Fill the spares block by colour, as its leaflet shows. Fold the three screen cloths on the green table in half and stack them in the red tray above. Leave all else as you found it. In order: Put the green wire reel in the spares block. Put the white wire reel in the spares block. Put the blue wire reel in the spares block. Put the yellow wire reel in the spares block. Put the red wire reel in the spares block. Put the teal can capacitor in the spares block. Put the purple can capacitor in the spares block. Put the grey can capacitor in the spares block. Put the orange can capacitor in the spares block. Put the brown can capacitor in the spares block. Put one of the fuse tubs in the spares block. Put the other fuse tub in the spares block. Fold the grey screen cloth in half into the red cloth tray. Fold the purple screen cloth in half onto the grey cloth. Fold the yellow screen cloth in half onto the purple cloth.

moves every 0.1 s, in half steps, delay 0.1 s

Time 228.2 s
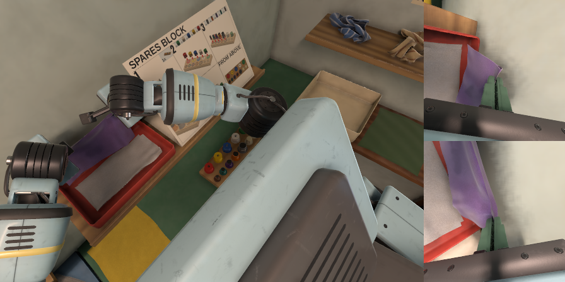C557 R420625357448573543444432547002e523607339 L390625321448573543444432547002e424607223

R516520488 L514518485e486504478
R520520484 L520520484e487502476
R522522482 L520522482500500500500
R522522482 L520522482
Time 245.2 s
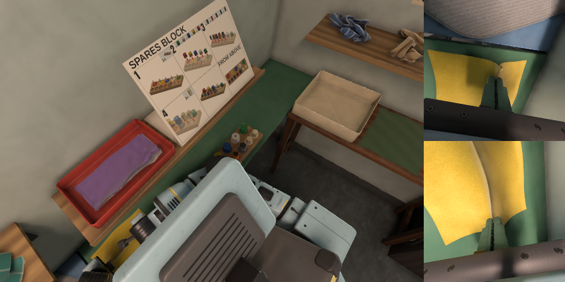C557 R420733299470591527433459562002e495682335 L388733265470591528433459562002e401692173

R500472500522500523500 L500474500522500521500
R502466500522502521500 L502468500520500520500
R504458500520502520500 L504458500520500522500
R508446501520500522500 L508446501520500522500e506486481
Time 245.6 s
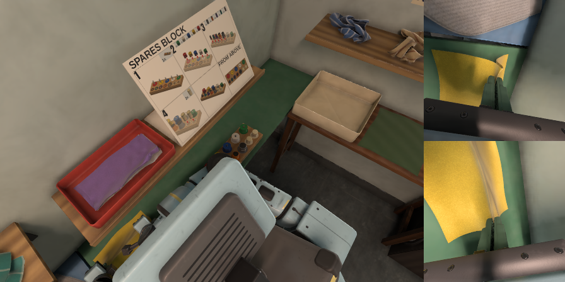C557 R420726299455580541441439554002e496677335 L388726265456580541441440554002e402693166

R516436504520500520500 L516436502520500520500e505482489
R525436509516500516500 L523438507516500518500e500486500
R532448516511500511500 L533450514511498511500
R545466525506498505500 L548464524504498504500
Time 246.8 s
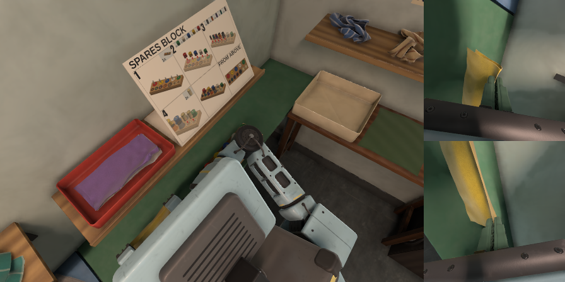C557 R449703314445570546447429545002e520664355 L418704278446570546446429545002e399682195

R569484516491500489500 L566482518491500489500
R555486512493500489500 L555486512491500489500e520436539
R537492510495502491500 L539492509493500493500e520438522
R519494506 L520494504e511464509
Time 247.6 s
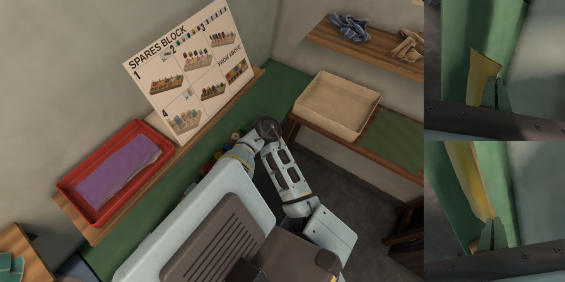C557 R465699319452578541441437550002e534662361 L435699283452578541440437550002e404664209

hold
hold
hold
hold
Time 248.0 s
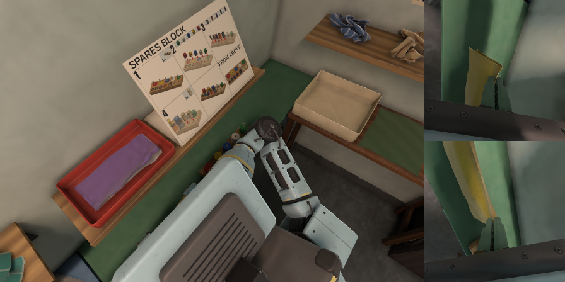C557 R465699319452578541441437550002e534663361 L435699283452578541440437550002e404664209

hold
hold
hold
hold
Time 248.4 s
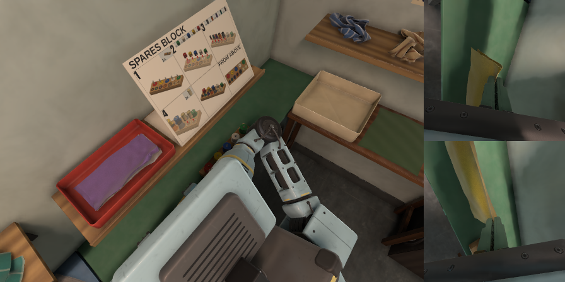C557 R465699319452578541441437550002e534663361 L435699283452578541440437550002e404664209

hold
hold
hold
hold
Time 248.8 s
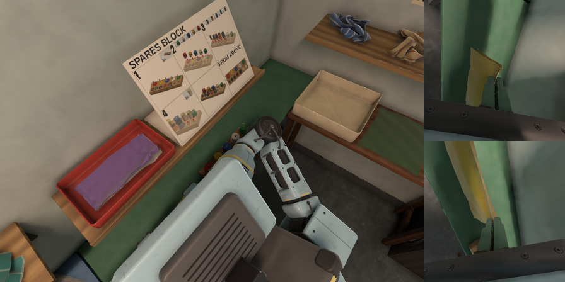C557 R465699319452578541441437550002e534663361 L435699283452578541440437550002e404664209

R500498500 L500498500
R500490500e500502502 L500490500e500500504
R500478500e498498502 L500478500e499498506
R502468500e498490500 L500468498e502490504
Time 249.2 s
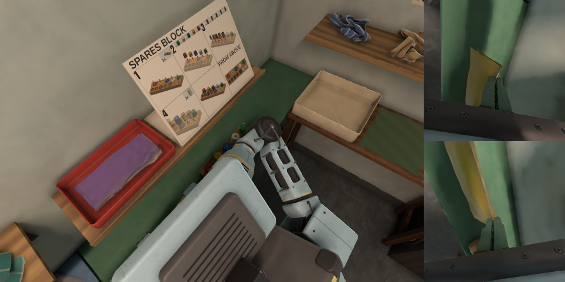C557 R465698319452578541440437550002e534663361 L435698283452578541440437550002e404664209

R502460498e498482498 L502460498e504482504
R500454500e498478498 L500454500500500502500e504478504
R500452500e500470496 L500452500e504472502
R500460500e502472498 L500460500e504474500
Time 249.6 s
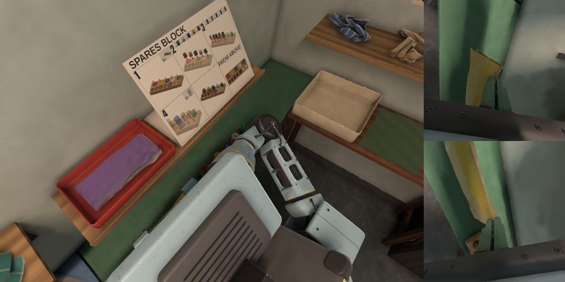C557 R465688319452578541441437550002e533659360 L435688282452577541441437550002e404660210

R500466500e502476498 L500466500e502476500
R500468500e502474498 L500466500e502474498
R500466500e504472498 L500466500e502472500
R500460500502500502500e504468498 L500460500e502470498
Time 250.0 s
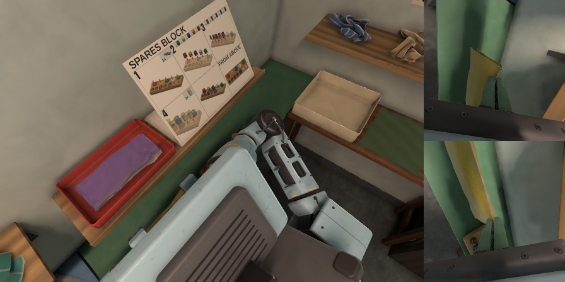C557 R465680318452578541441437550002e534653360 L435680282452578541441437550002e405655210

R500456500e504466496 L500456500e502466498
R500462500e504468496 L500462500e502468498
R500466500e504468496 L500466500e502470498
R500464500e504468496 L498462500e502468498
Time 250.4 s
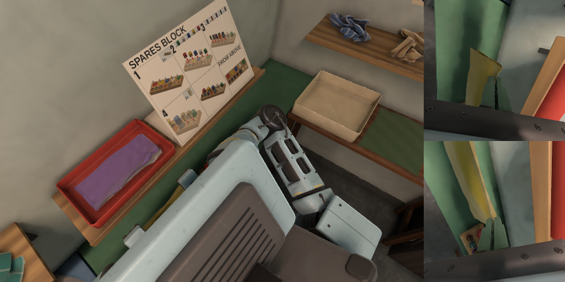C557 R465672318451577541441436550002e534646359 L435672282452577541441437550002e406648210

R500458500e504464496 L500458500502500500500e504466496
R500454500e506460497 L500456500e504462496
R500458500e508460497 L500458498e507464495
R502456500e509460495 L500454498e509460495
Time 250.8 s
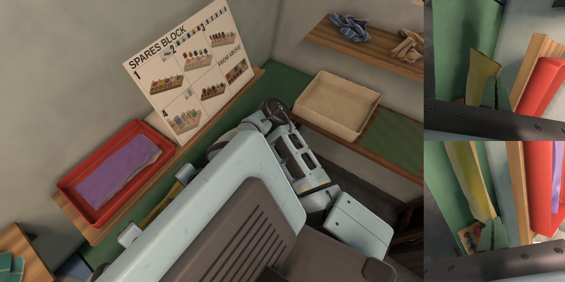C557 R465662318451577541441436550002e535638358 L435662282451577541441436549002e407640209

R502452500e509456493 L500452500e509458495
R500458500e511458493 L500458500e509460493
R500460500e511460493 L500460500e511460493
R500458500e513458491 L500456500e511458491
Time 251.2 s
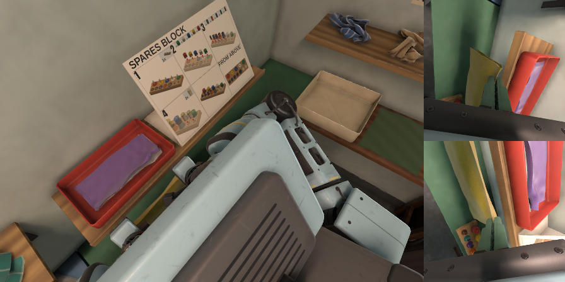C557 R465653318451577541441436550002e537629357 L435653282451577541441436549002e408632208

R502460500e515460492 L500460498e511462489
R500464500e515464490 L500464500e513468489
R500470500e518466488 L500470500e516470488
R498480502e519470488 L500480502e516474486
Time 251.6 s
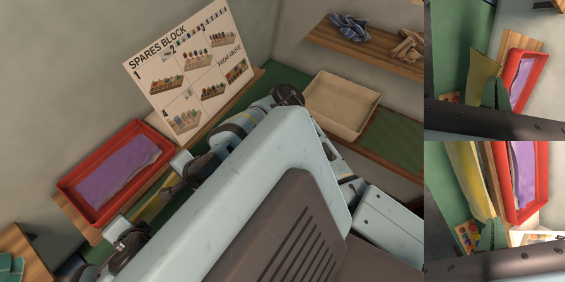C557 R465644318451577541441436550002e540620355 L435644282451577541441436549002e411624205

R498496502498500498500e511490493 L498496502498500498500e509494493
R500506502e502506498 L496504502e502508500
L498504500
hold
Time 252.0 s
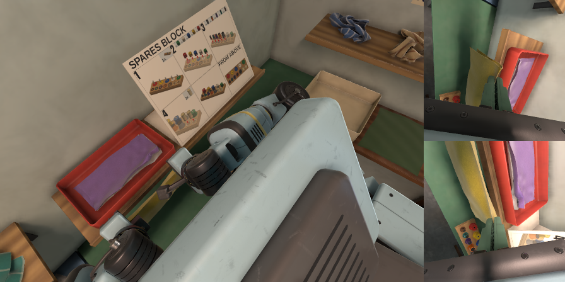C557 R465644319452578540440437550002e542617353 L434644283452578540440438550002e413622203

L502494498
hold
hold
R498480500e504476498 L498480500e502476498
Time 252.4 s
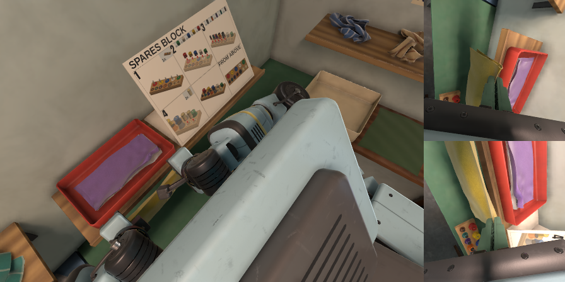C557 R465643319452578541441437550002e542617353 L435643283452578541440437550002e413622204

R498460502e509454495 L498460502e505448494
R500436502498500498500e509448491 L500436502498500500500e510418487
R500422504 L500424504e518406484
R491418509e504452486 L491418509e519424490
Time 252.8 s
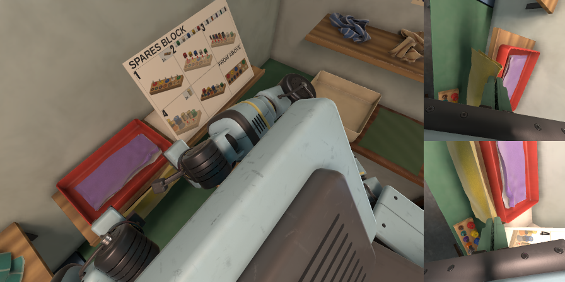C557 R465634319452578540440438550002e543610352 L434634283452578540440438550002e414612202

R482430516500498500500e508448485 L482430516e514456502
R469440527502498502500e504454484 L469440527502500502500
R460452536502500504500e493480489 L460452536504500504500
R455464541504500504500e487492490 L455464539
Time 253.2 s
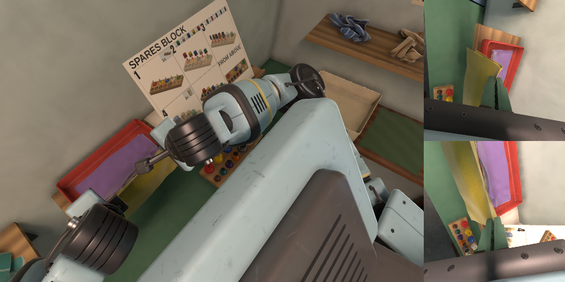C557 R460619324452578540440438550002e544600349 L429619288452578540440437550002e417600202

R453480541 L451480541
R451488541 L451490541502500502500
R451498543 L451496541
R451500543 L451498541
